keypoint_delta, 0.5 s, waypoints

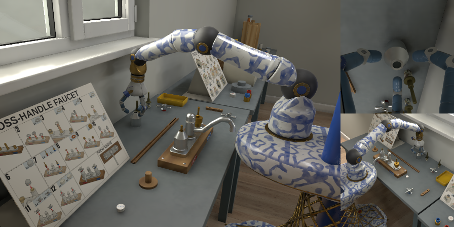R -132 494 1183, -5 100 2, -61 -5 79, 55, tips 0 -36 137, 31 18 137, -31 18 137. Base. Camera 556, 2 38 92, 100 -5 0

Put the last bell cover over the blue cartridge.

R500539500498500504503500497t500500500i500500500m500500500 B500500500
